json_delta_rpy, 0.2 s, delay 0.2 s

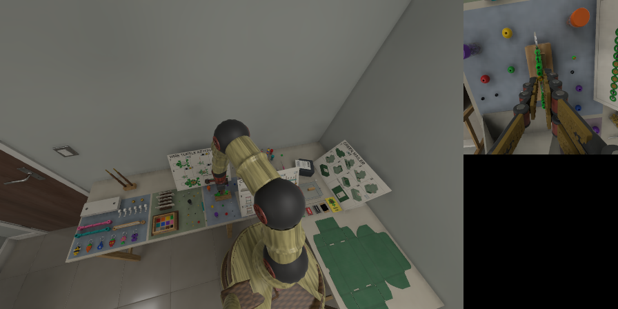R 500 81 99, 0 0 -100, 98 -20 0, 8. Base. Camera 50 168 1110, 58 -21 -79, -33 -94 0

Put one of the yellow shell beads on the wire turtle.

{"arm": {"position": {"x": -0.7, "y": -0.4, "z": -0.7}, "grip": 0.04}}
